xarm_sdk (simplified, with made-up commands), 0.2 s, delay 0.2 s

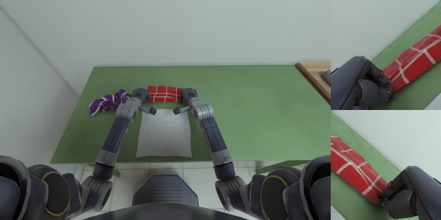R 575 -104 824, 41 8 -91, 89 18 42, 0, tips 12 41 124, 21 50 126, 1 50 126, -13 47 121, -28 49 110. L 573 110 825, 41 -8 -91, -89 16 -42, 0, tips 15 -44 124, 21 -50 125, 3 -50 126, -13 -47 122, -27 -49 110. Base. Head 0 56. Camera 104 0 1410, 56 0 -83, 0 -100 0
right.set_servo_cartesian([574.7, -104.2, 824.0, 155.1, -0.1, 101.4])
right.set_gripper_position(0)
right.move_thumb(12.3, 40.6, 124.0)
right.move_index(21.0, 49.9, 125.5)
right.move_middle(1.5, 49.7, 126.1)
right.move_ring(-12.5, 47.0, 121.2)
right.move_little(-27.9, 48.6, 109.6)
left.set_servo_cartesian([572.9, 109.5, 824.5, -155.2, -0.2, -100.6])
left.set_gripper_position(0)
left.move_thumb(15.2, -44.0, 123.5)
left.move_index(21.4, -50.2, 125.2)
left.move_middle(3.4, -49.5, 125.8)
left.move_ring(-12.6, -46.9, 121.8)
left.move_little(-27.2, -48.6, 109.6)
base.move(0.0, 0.0, 0.0)
head.move(-0.1, 56.0)

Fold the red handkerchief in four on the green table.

right.set_servo_cartesian([573.4, -104.2, 825.3, 156.2, 0.2, 101.4])
right.set_gripper_position(294)
right.move_thumb(14.3, 13.7, 125.0)
right.move_index(21.1, 75.3, 126.6)
right.move_middle(2.6, 74.1, 126.1)
right.move_ring(-13.7, 80.5, 123.6)
right.move_little(-29.1, 78.2, 109.8)
left.set_servo_cartesian([571.6, 110.4, 825.7, -156.2, -0.4, -100.5])
left.set_gripper_position(275)
left.move_thumb(15.4, -19.1, 125.1)
left.move_index(22.0, -76.2, 125.7)
left.move_middle(3.7, -78.6, 126.3)
left.move_ring(-12.8, -78.3, 123.0)
left.move_little(-29.8, -78.5, 109.8)
base.move(0.0, -0.1, 0.0)
